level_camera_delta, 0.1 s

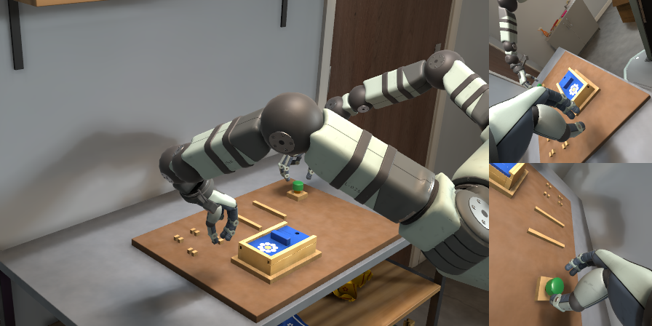R 171 690 1585, 0 100 0, -98 0 -19, 45, tips 13 10 105, 20 68 105, 5 68 105, -8 34 56. L -19 632 1140, 0 100 0, -71 0 -71, 14, tips 13 -26 104, 20 -53 105, 6 -52 105, -8 -34 55. Base. Camera 771, 2 38 92, 100 -4 0

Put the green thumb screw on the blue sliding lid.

R501517501500500500492t500504500i500495500m500495500r500500500 L500500501t500501500i500500500m500500500r500500500 B500500500
